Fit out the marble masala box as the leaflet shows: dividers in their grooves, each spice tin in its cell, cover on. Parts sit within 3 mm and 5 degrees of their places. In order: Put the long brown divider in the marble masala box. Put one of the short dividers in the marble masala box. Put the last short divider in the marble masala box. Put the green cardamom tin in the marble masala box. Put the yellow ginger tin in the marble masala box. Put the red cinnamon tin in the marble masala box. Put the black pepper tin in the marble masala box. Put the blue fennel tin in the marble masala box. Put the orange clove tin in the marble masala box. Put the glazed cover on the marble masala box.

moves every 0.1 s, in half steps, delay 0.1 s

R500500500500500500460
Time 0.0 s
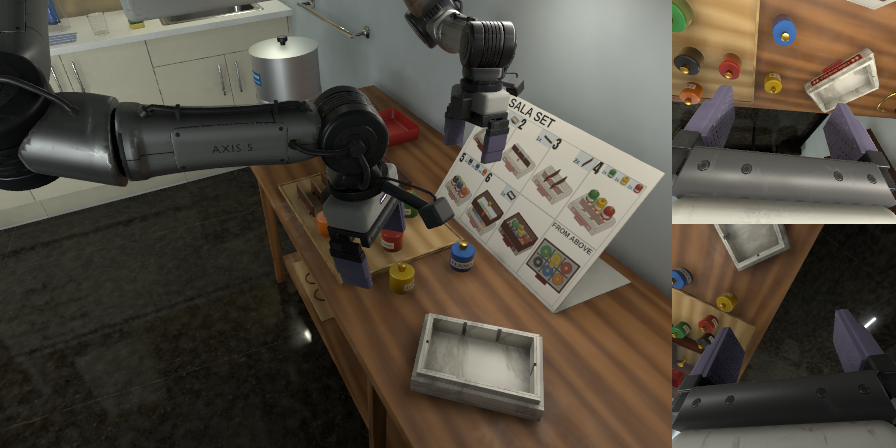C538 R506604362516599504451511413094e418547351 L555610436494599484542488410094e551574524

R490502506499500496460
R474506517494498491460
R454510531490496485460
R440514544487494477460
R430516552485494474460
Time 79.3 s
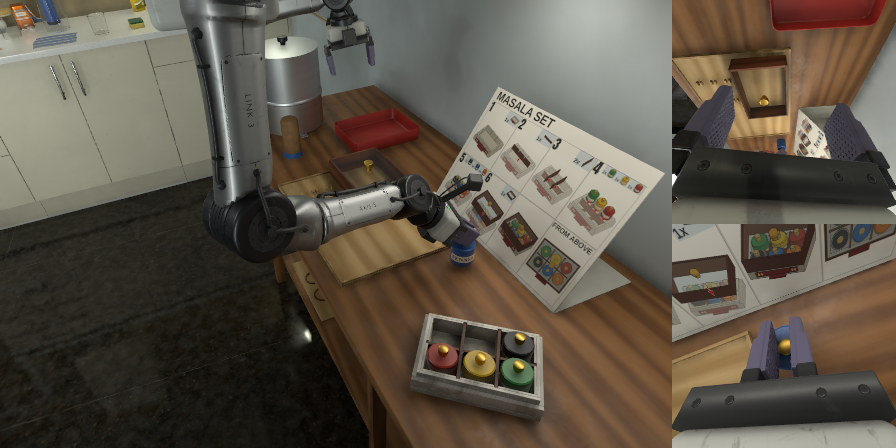C538 R559652428575565512516500401015e463596373 L506610554514599490598488518094e419574571

R494450414500510500500e475478437
R492462404500510500500e473472433
R491474398500512500500
R492478395499514498500
R492482395499514498500
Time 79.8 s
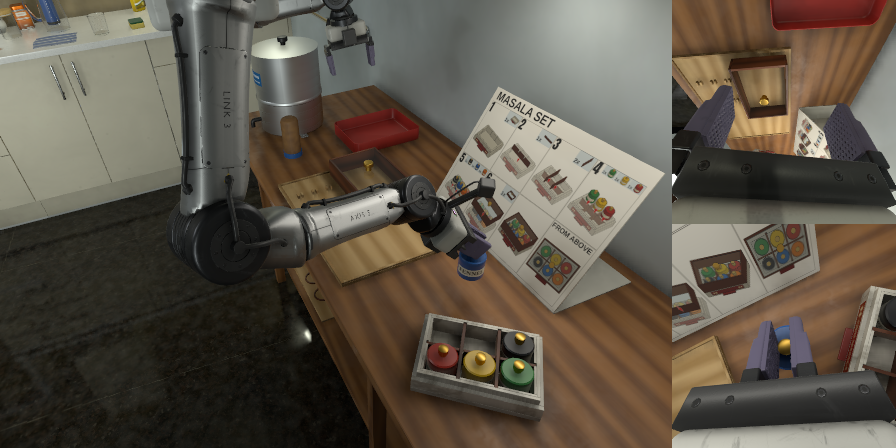C538 R557642402576565505506500400015e457589356 L506610554514599490598488518094e419574571

R490486394500512500500
R492492393500512500500e478464451
R492500400500512500500
R493516423500510500500
R494528448500508500500
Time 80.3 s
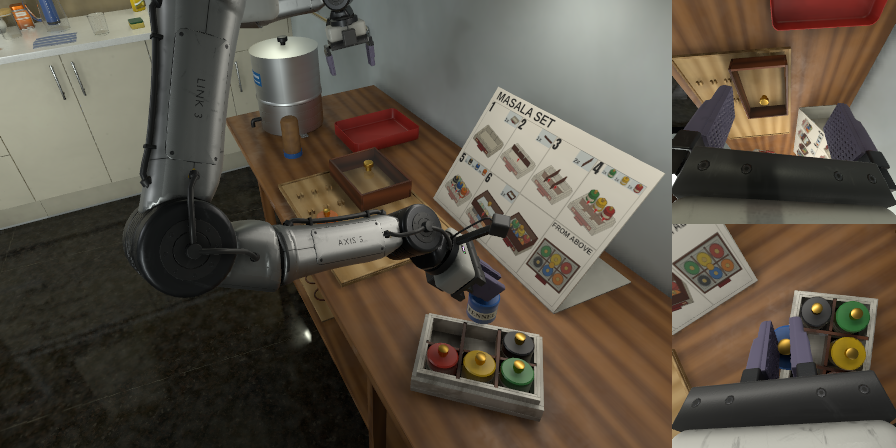C538 R554641377576565497496500400015e452581345 L506610554514599490598488518094e419574571

R498526475
R499520492
R500512500
hold
R500502500
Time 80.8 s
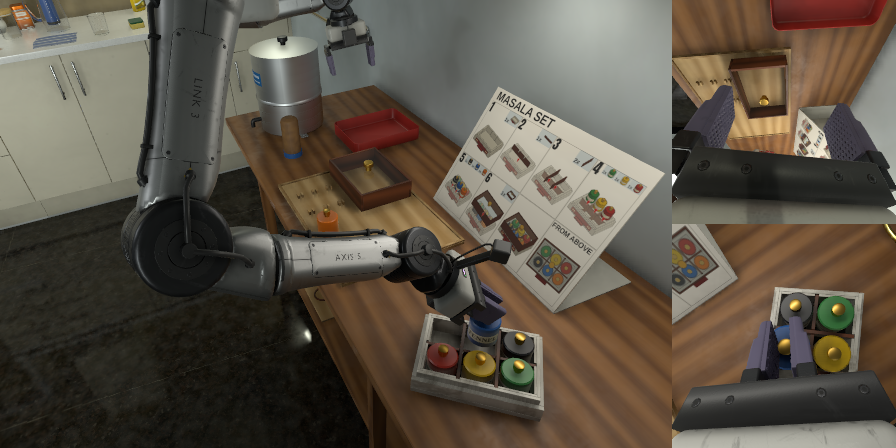C538 R554646373576565495494500400015e451581345 L506610554514599490598488518094e419574571

hold
hold
hold
R501510502
R501522502
R501530502
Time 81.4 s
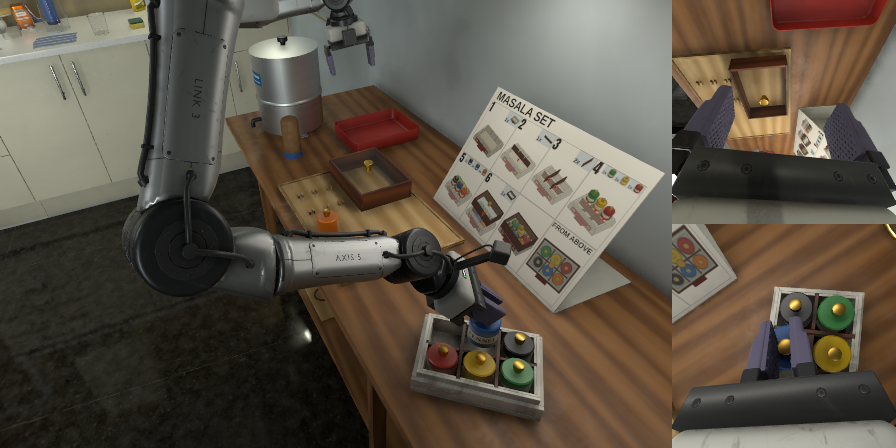C538 R554648373576565495494500400015e452582347 L506610554514599490598488518094e419574571

R500532500
R500530500
R500526500
R500518500
R500512500500500500515
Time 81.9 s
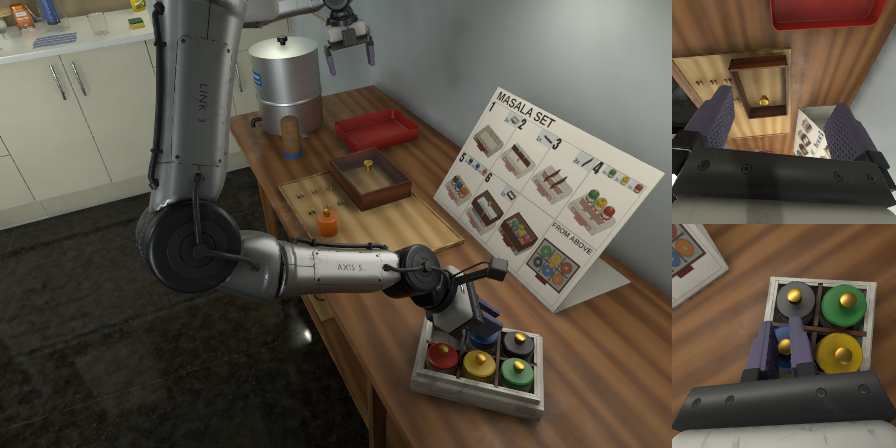C538 R554656373576565495494500400015e452585351 L506610554514599490598488518094e419574571

hold
hold
hold
hold
hold
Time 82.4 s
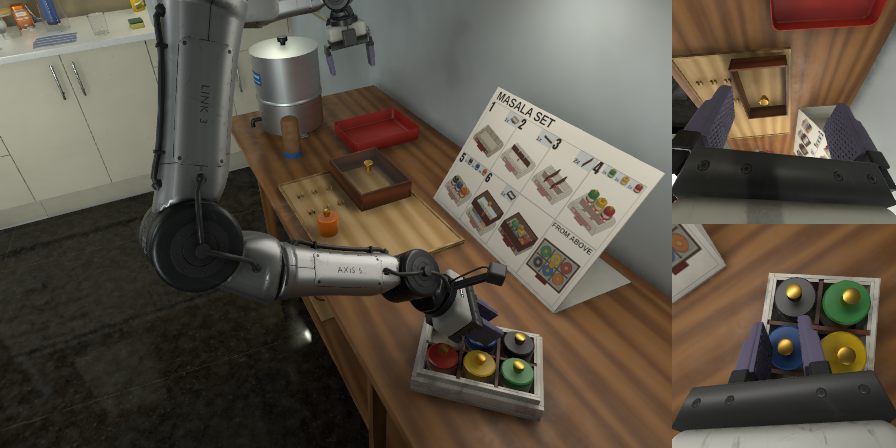C538 R554657373576565495494500400030e453585352 L506610554514599490598488518094e419574571

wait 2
R500478500
R494454507500498500504e488484477
R475444529498490501500
R455450559498482501500
R443464579500476500500
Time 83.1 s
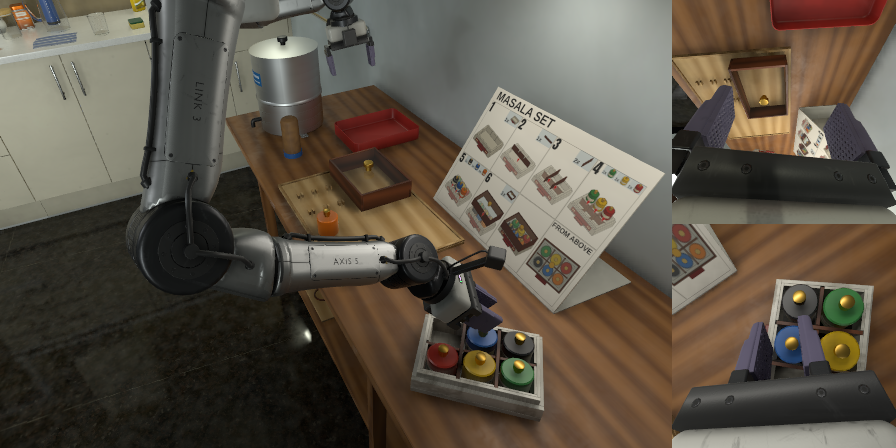C538 R552649375576565497497500400030e450582347 L506611553514599490598488518094e419574571

R438478587500474500500
R434486589500472500500
R434492589500472500500e473494507
R435494591501472502500e476498510
R435494591501472502500e480500510
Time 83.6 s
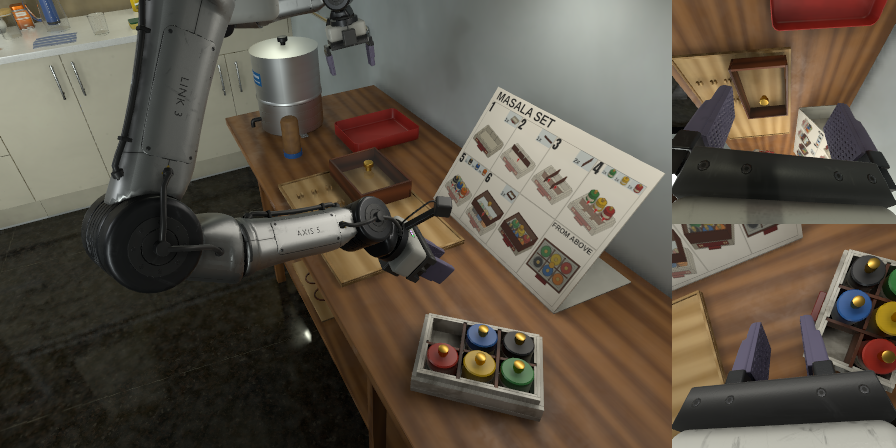C538 R533643401574565517523499403034e441578346 L506610554514599490598488518094e419574571

R434494589500472500500
R433494590500472500500
R433496590501472502500
R434494589501472502500
R434494587501472502500e494510517
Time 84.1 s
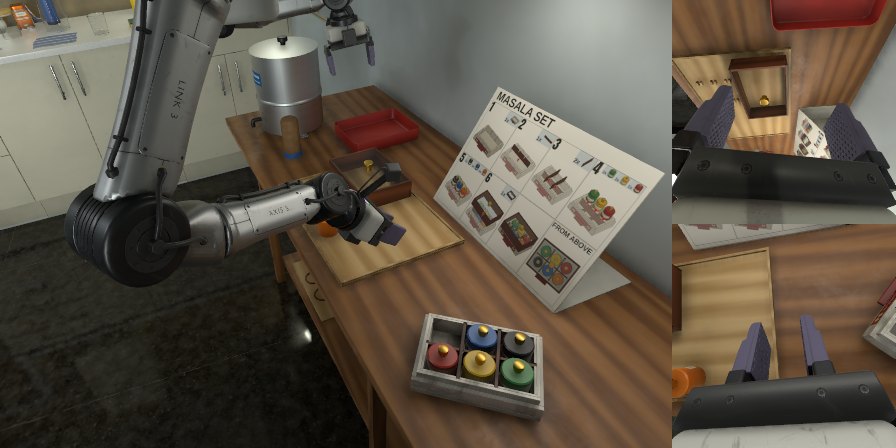C538 R517641423567566533545499411034e438579349 L506610554514599490598488518094e419574571

R432496588500472500500
R433496590500472500500
R433498590501472502500
R434502587501472502500
R434510583499472503500e505520535
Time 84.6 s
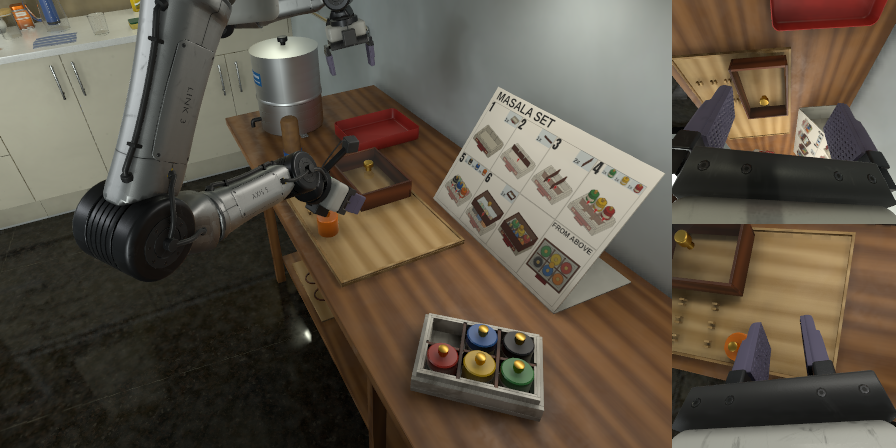C538 R499640447556566549566499425034e437583355 L506610554514599490598488518094e419574572

R448522568500478500500e502520538
R462530550500484500500e504516531
R480528525
R493520509501496502500
R498512501
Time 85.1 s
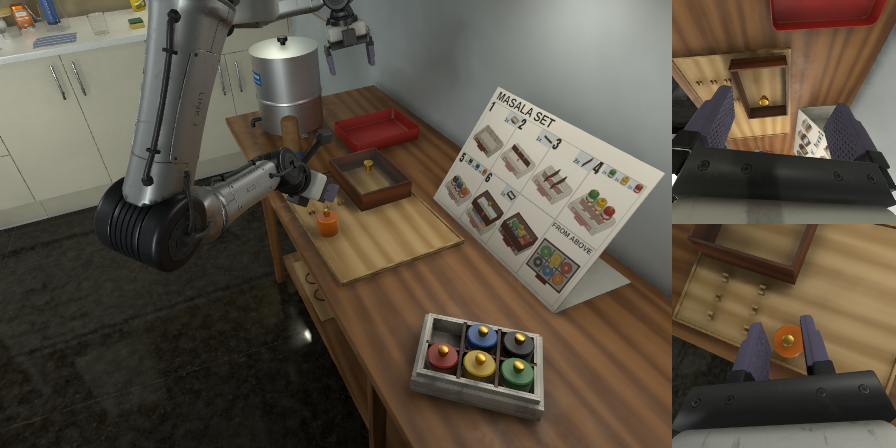C538 R487645463547567558578499438034e438587364 L506610554514599490598488518094e419574572

R501508497
hold
hold
hold
R503516507
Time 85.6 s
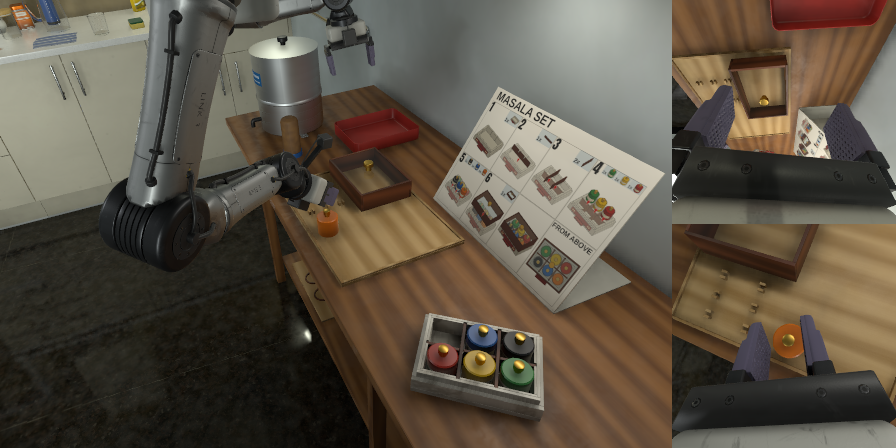C538 R486647463546567559579500439034e439588364 L506610554514599490598488518094e419574571

R507534512
R506540510
R504536505
R502528499
R502518499
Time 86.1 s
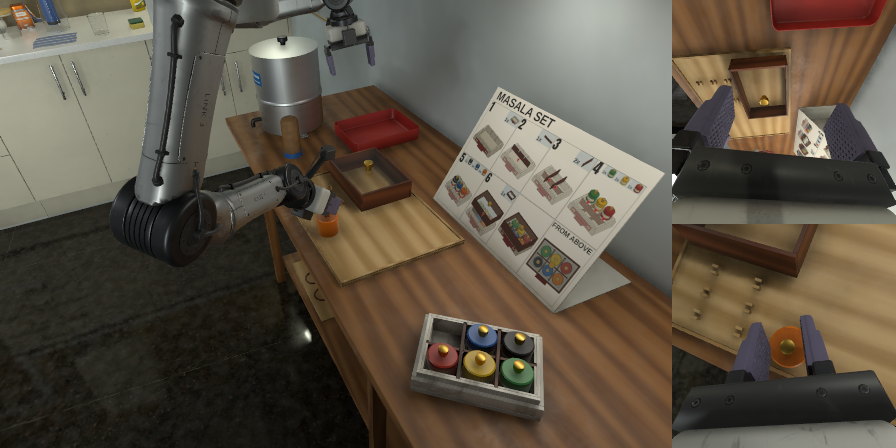C538 R488656465546567559579500439034e439590369 L506610554514599490598488518094e419574571

R500508500
R500504500
hold
R500500500500500500466
hold
hold
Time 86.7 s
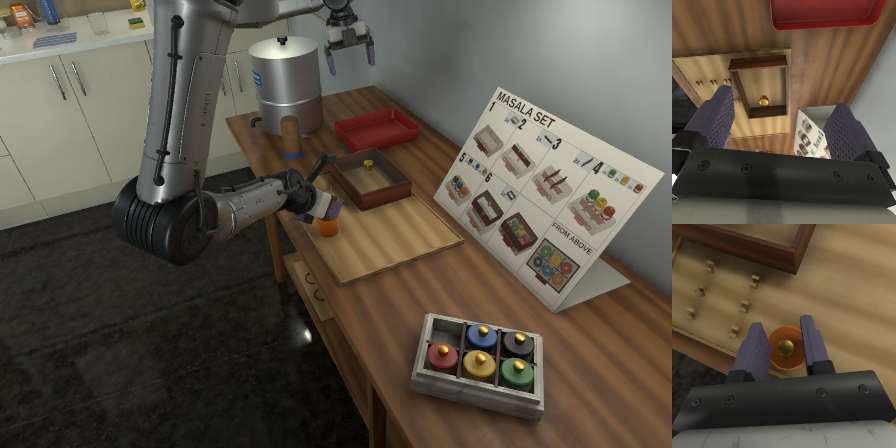C538 R488657465546567559579500439034e439590370 L506610554514599490598488518094e419574571

R500502500
hold
R500500500
hold
hold
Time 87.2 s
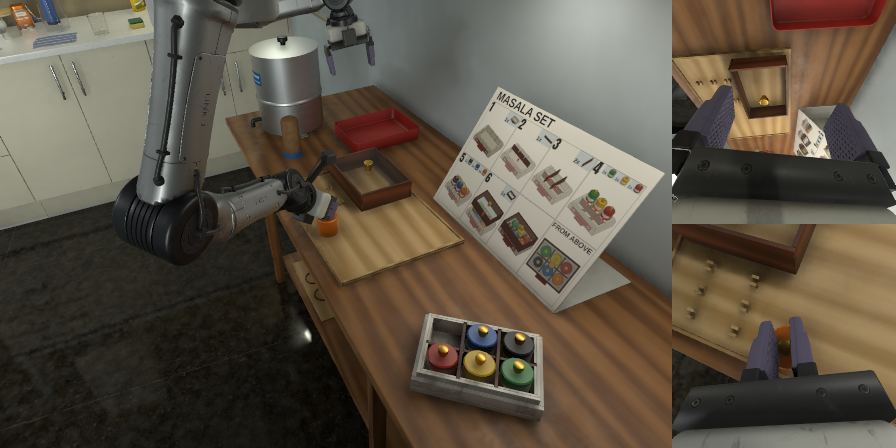C538 R488658465546567559579500439015e439590370 L506610554514599490598488518094e419574571

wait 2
R499478498
R505456491500504500500
R521446466500512500500e489482468
R538448439500520500500e484476459
R551458419500526500500e482474455
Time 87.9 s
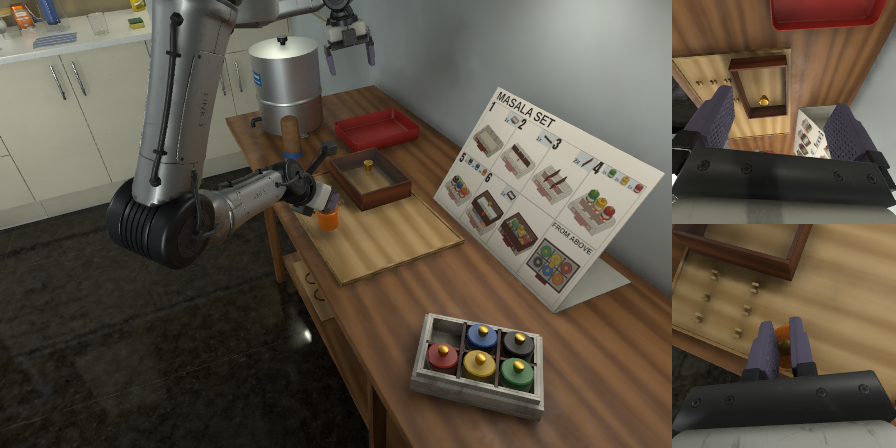C538 R489650461548567557576500435015e439588365 L506610554514599490598488518094e419574571

R559472410500528500500e482474460
R561482404499530498500
R560488403499532498500
R560492403499532498500
R560492403500532500500
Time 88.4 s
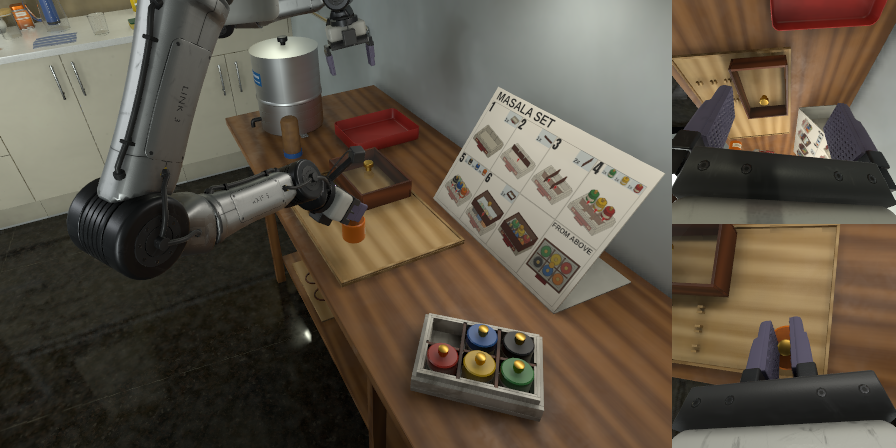C538 R506642435562567541555500416015e434580353 L506610554514599490598488518094e419574571

R560490403500532500500
R560490403500532500500e493486483
R560492403499532498500
R558492403499532498500
R557492401500532500500
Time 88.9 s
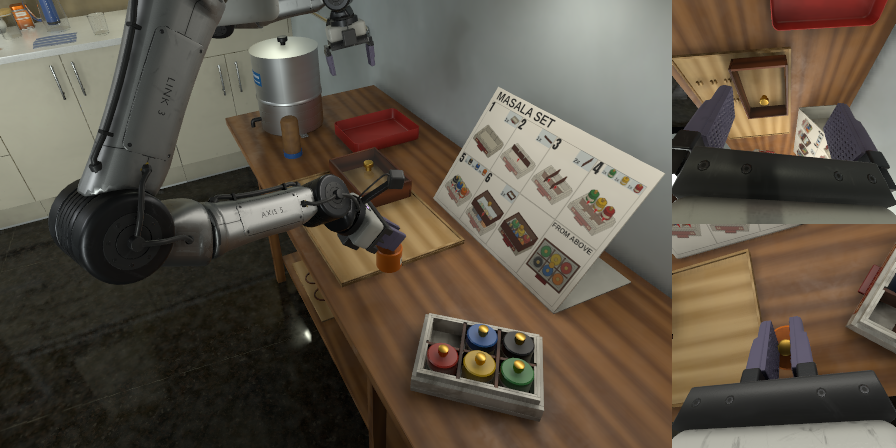C538 R521640411571567523531500405015e434577348 L506611554514599490598488518094e419574572

R557494401500532500500
R558500403500530500500e516500491
R555508407498530501500
R545520424498524501500
R532530446500518500500
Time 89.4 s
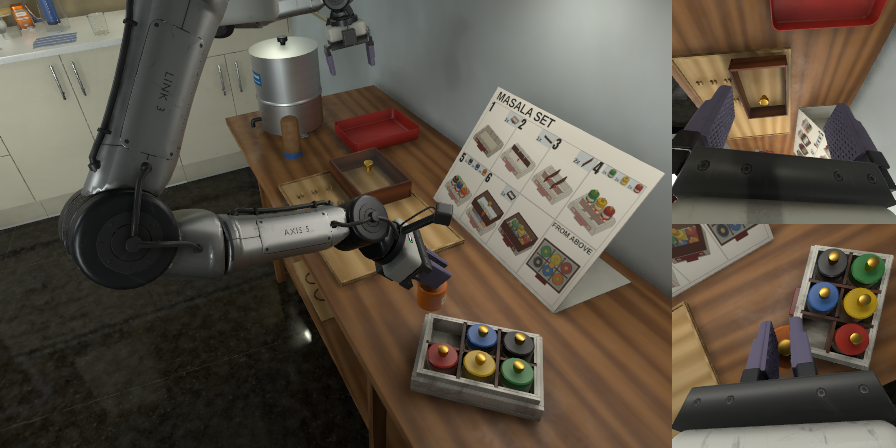C538 R536640385574567502503500400015e438576344 L506610554514599490598488518094e419574572

R515530472500510500500
R503522492
R500514500
R500508500
hold
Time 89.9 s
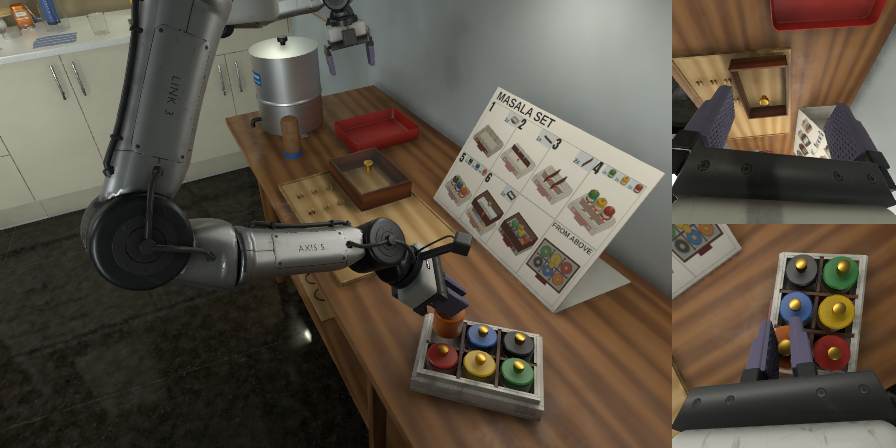C538 R541646377574567496494500400015e441579347 L506610554514599490598488518094e419574572

hold
hold
R500510500
R498522501
R499530503
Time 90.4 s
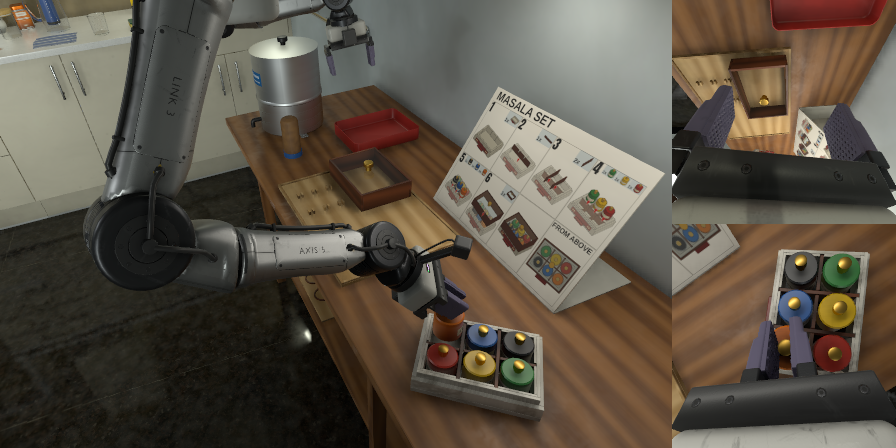C538 R541648377574567496494500400015e441579347 L506610554514599490598488518094e419574571

R501532502
R500530500
R500526500
R498518501
R500510500500500500515
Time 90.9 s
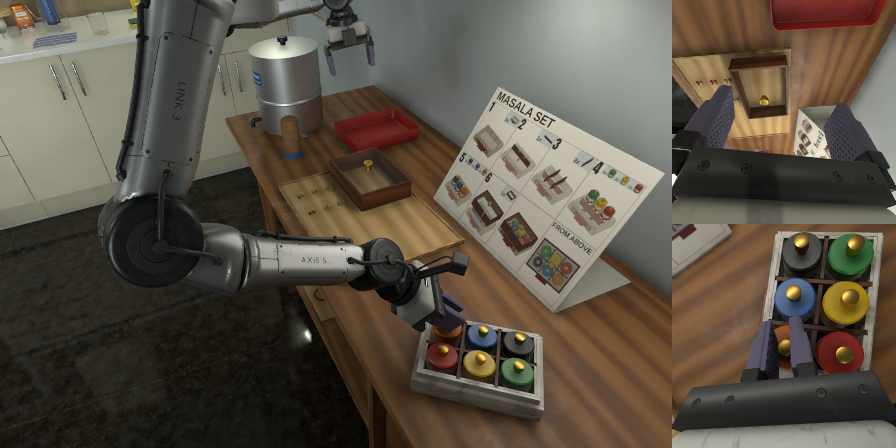C538 R540656377574567496494500400015e442583352 L506610554514599490598488518094e419574571

R501506497
hold
hold
hold
hold
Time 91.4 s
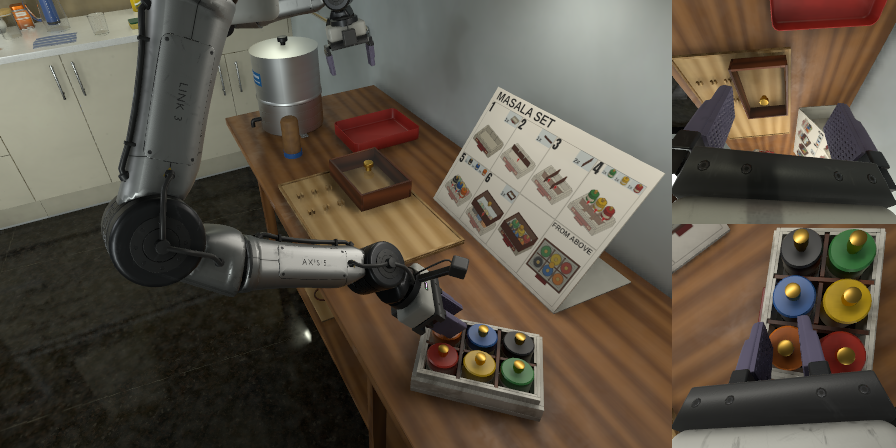C538 R541657377574567496494500400030e442583353 L506610554514599490598488518094e419574572

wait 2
R499476503
R497454510500498500516e492484480
R494444539499486498500
R487448574499474498500
R483462597502468499500
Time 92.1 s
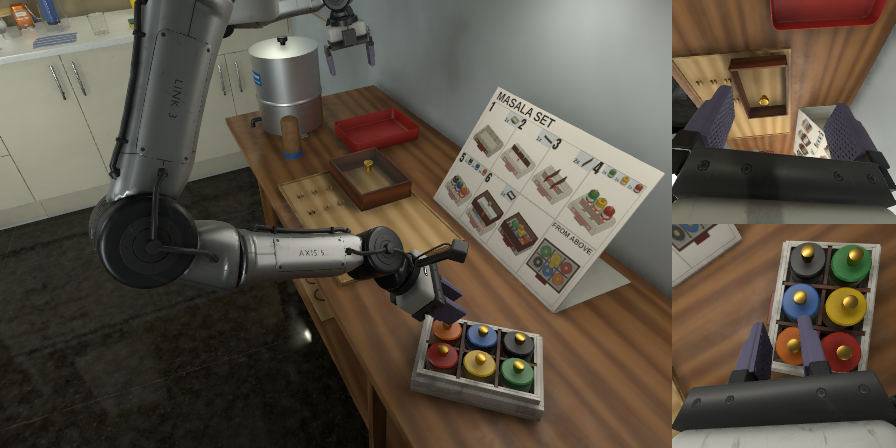C538 R540649381574567499498500400030e441580349 L506611553514599490598488518094e419574571

R482476606502464499500
R481486609502462499500e527508498
R479492610502462499500
R479494610502462499500
R479494610502462499500
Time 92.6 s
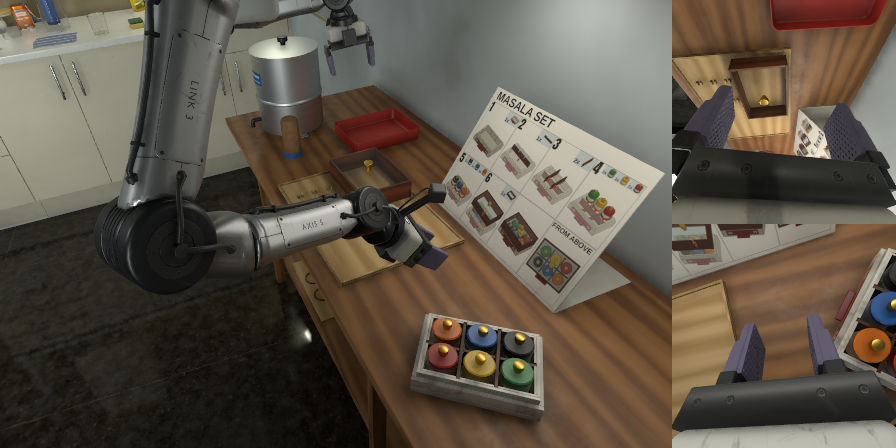C538 R535643409571566523531501405046e447581346 L506611554514599490598488518094e419574571

R479494610502462499500
R477496608502462499500e552522518
R477496608502462499500e555522523
R477494608502462499500e563522528
R479494608500460500500e569522533
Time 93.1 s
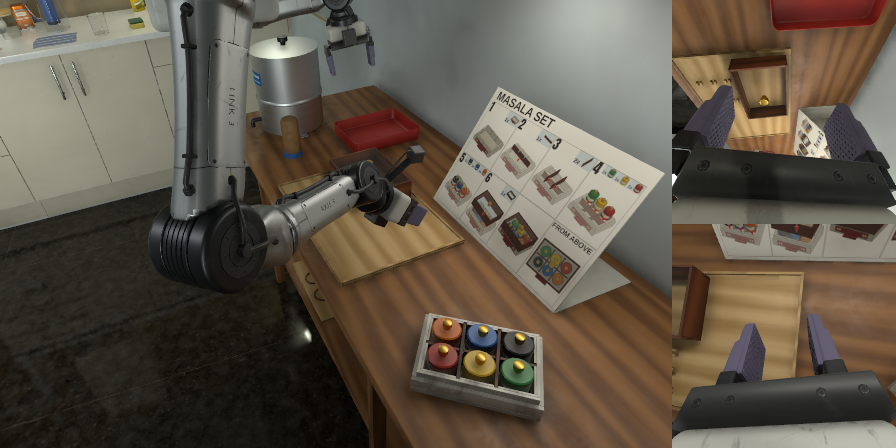C538 R528641441558565549564501423046e463587352 L506610554514599490598488518094e419574571

R479494608500460500500e573522537
R478494610502462499500e588518542
R477494608502462499500e604512544
R478494606502462499500e616504553
R478496606502462499500e620498564
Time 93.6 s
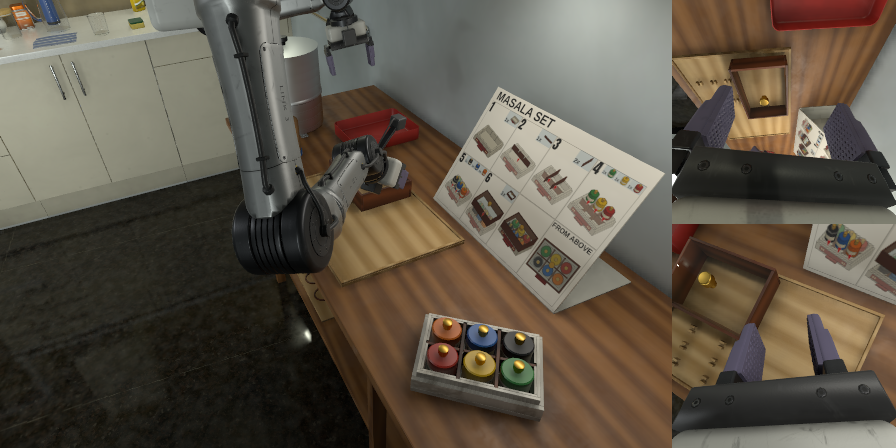C538 R522639470538564567587501450046e487591364 L506611554514599490598488518094e419574571

R476496607500462500500e619490575
R476498607500462500500e619482588
R478502606500462500500e609476599
R478508601500462500500e599470607
R480520585502468499500e574470598
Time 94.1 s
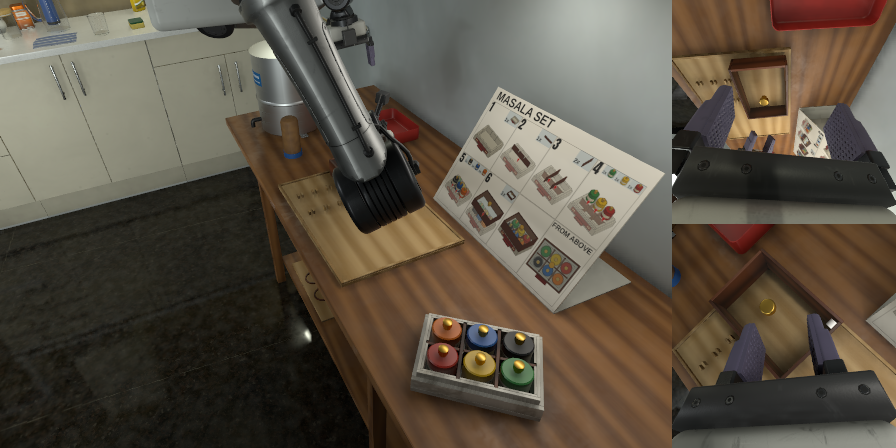C538 R516639496516564576598500480046e511589382 L506610554514599490598488518094e419574571

R488530561500478500500e550476581
R493528531501488502500e527484552
R498520512e512492523
R501512502
R500508500
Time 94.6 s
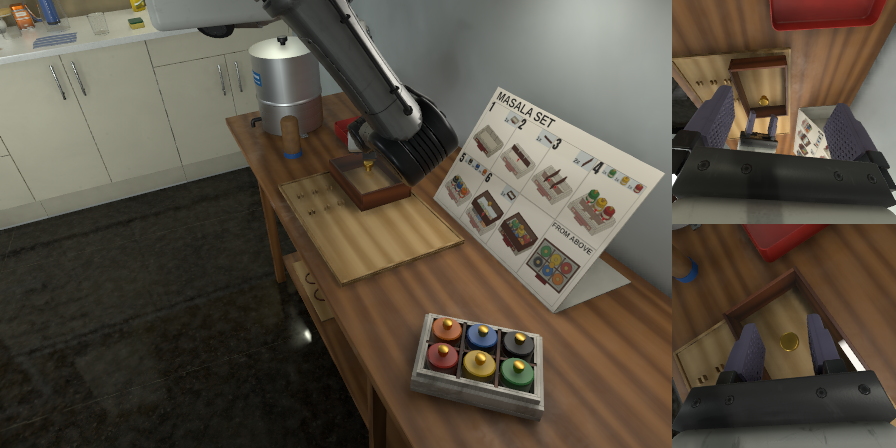C538 R513645510502563578600500497046e522584400 L506610554514599490598488518094e419574571

hold
hold
hold
R501516508
R502532514
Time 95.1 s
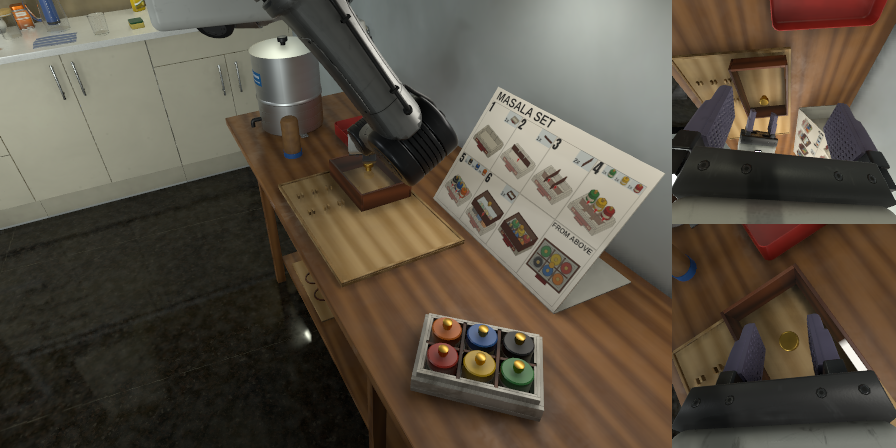C538 R513646510502563578600500497046e522584400 L506610554514599490598488518094e419574571

R499540513
R500538506
R500528500
R502516499
R500508500
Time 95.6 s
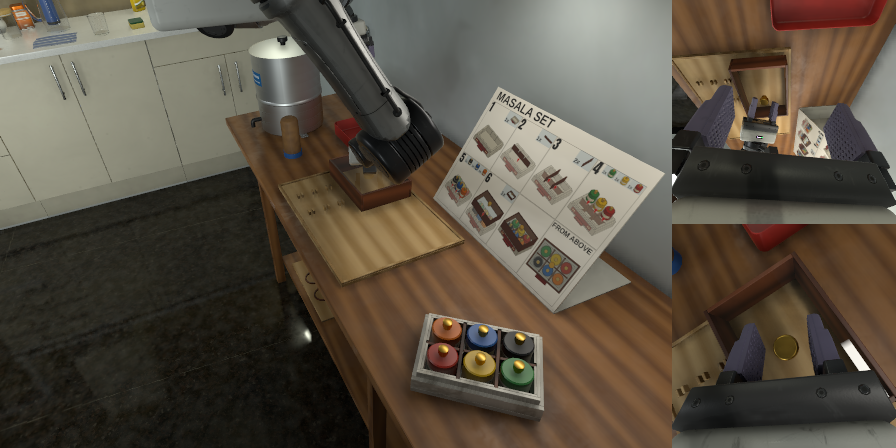C538 R513656512502563578600500497046e518586405 L506610554514599490598488518094e419574571

hold
hold
R500500500500500500460
R500502500500500500460
R500502500500500500460
hold
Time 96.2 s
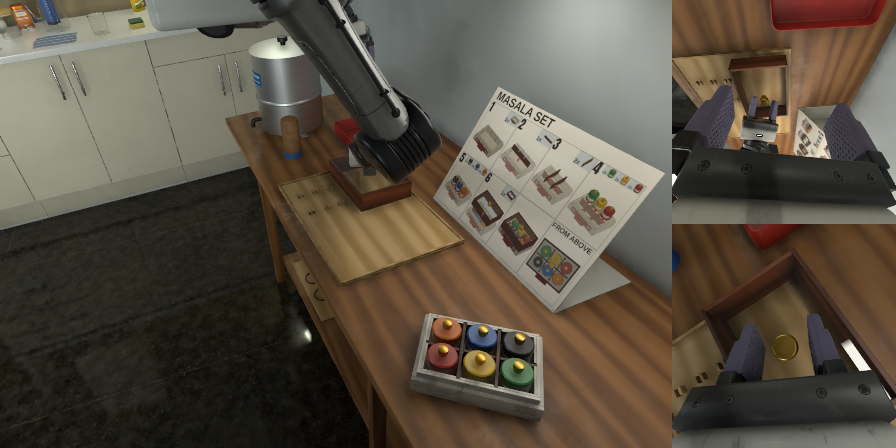C538 R513656512502563578600500497041e518586406 L506610554514599490598488518094e419574571

R500500500500500500460
hold
hold
hold
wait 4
R501478497
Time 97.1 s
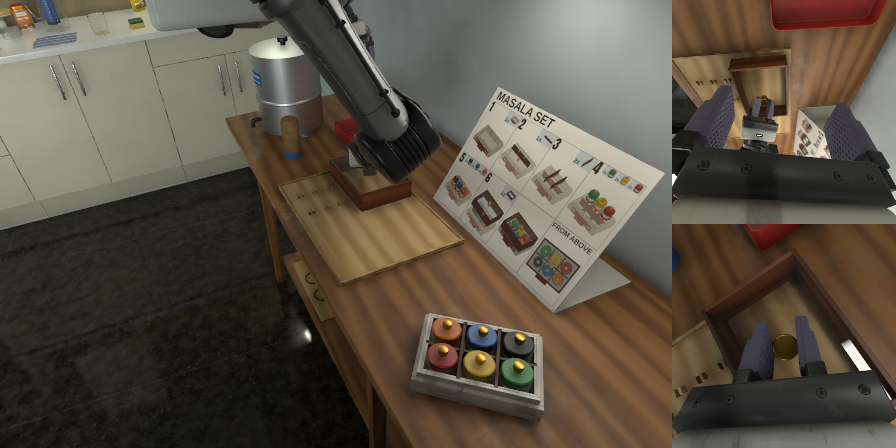C538 R513656512502563578600500497025e518586406 L506610554514599490598488518094e419574571

R503456492500504500500
R512444471500514500500
R518444443500526500500e475514415
R521458425500534500500e449524404
R524476419502536499500e436524409
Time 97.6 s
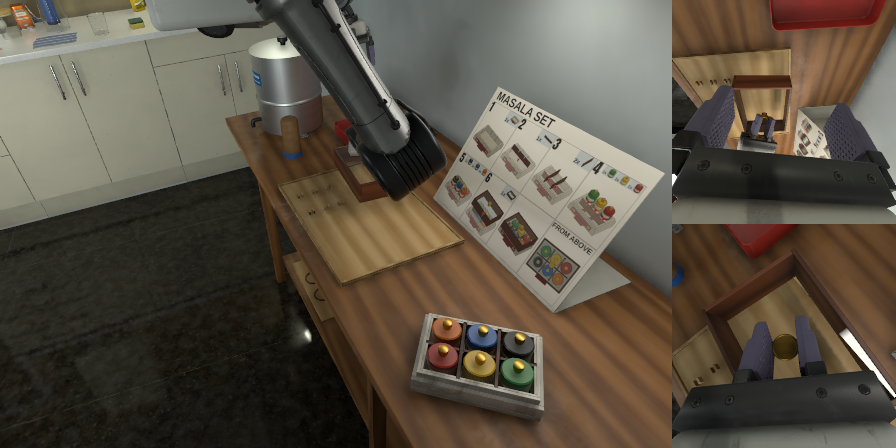C538 R515645504513564576599500484025e518587395 L506610554514599490598488518094e419574571

R526486420502538499500e431520420
R527490418500538500500e430514427
R525492417500538500500e430510433
R525494417502540499500
R525494417502540499500
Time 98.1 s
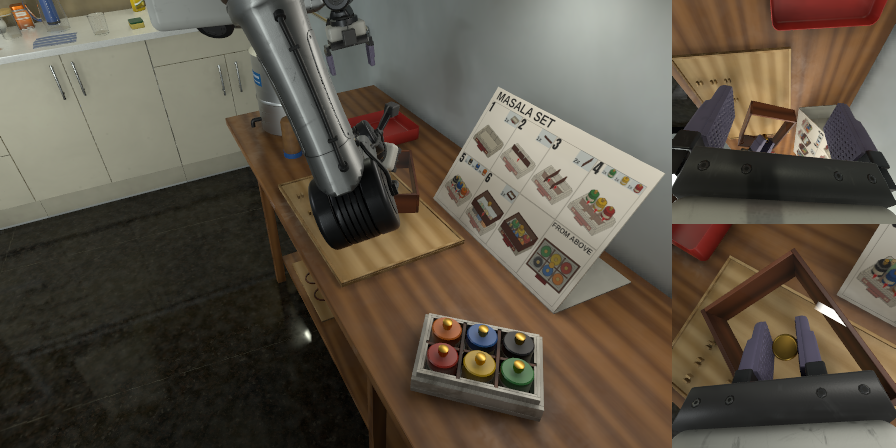C538 R522641481538563567587500451025e500591373 L506610554514599490598488518094e419574571

R524494415500538500500
R526494414500538500500
R524494415500538500500
R522494416500538500500
R522492416500538500500
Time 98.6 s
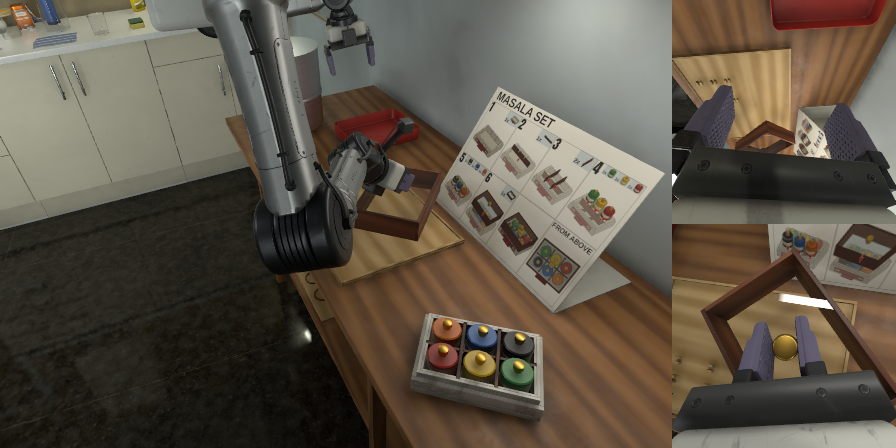C538 R529639458559563550564500423025e485590359 L506610554514599490598488518094e419574571

R524494415500538500500
R522494416500538500500
R522492416499538498500
R522492416499538498500
R521494414500538500500
